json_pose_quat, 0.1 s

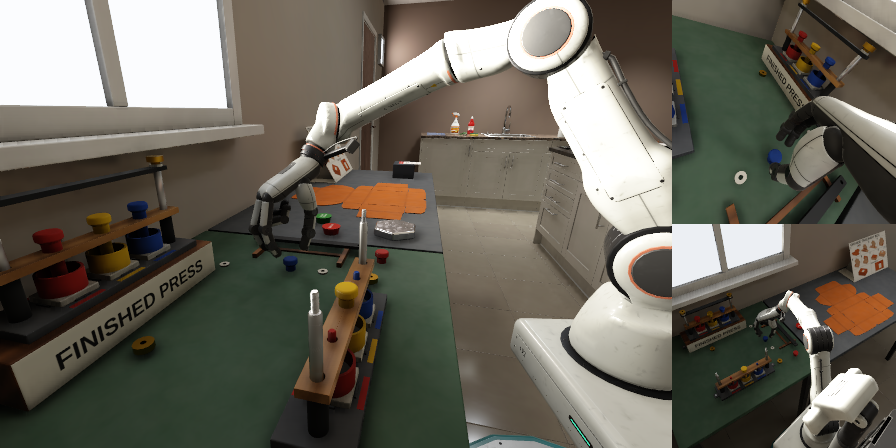R 640 -206 59, -6 12 -99, 88 47 0, 44, tips 21 34 176, 34 100 178, 9 99 178, -14 57 93, -31 55 84. Base. Camera 509 453 337, 4 -94 -33, -100 -4 0
{"arm": {"position": [0.640, -0.206, 0.059], "rotation": [0.058, -0.512, -0.856, -0.036], "gripper": 0.044, "thumb": [0.021, 0.034, 0.176], "index": [0.034, 0.100, 0.178], "middle": [0.009, 0.099, 0.178], "ring": [-0.014, 0.057, 0.093], "little": [-0.031, 0.055, 0.084]}, "base": [0.000, 0.000, 0.000]}

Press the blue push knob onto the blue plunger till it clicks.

{"arm": {"position": [0.640, -0.207, 0.051], "ring": [-0.014, 0.057, 0.094], "little": [-0.030, 0.055, 0.084]}}
